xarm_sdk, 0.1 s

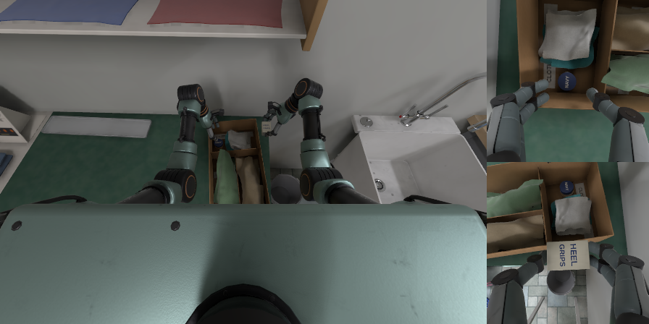R 559 -108 166, 0 48 -88, 100 0 0, 54, tips 0 -36 145, 12 36 146, -12 36 146. L 561 134 127, 2 -20 -98, -99 -11 0, 57, tips 0 37 146, 12 -37 146, -12 -37 147. Base. Head 0 66. Camera 114 0 778, 41 0 -91, 0 -100 0
right.set_servo_cartesian([559.2, -108.1, 165.8, -179.9, -28.8, 89.9])
right.set_gripper_position(366)
right.move_thumb(0.0, -35.7, 145.3)
right.move_index(11.5, 35.6, 146.3)
right.move_middle(-11.5, 35.8, 146.5)
left.set_servo_cartesian([561.3, 134.4, 126.6, 179.9, -11.6, -83.9])
left.set_gripper_position(386)
left.move_thumb(0.0, 37.4, 145.6)
left.move_index(11.5, -37.0, 146.3)
left.move_middle(-11.5, -36.9, 146.9)
base.move(0.0, 0.0, 0.0)
head.move(0.0, 65.8)

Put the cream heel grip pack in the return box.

right.set_servo_cartesian([559.3, -106.5, 165.8, -179.9, -28.8, 89.9])
right.set_gripper_position(266)
right.move_thumb(0.0, -22.4, 143.1)
right.move_index(11.5, 24.0, 144.4)
right.move_middle(-11.5, 25.1, 144.4)
left.set_servo_cartesian([560.9, 135.9, 127.5, 179.8, -11.6, -83.9])
left.move_thumb(0.0, 38.2, 145.6)
left.move_index(11.5, -36.6, 146.2)
left.move_middle(-11.5, -36.8, 146.9)
base.move(0.0, -0.1, 0.0)
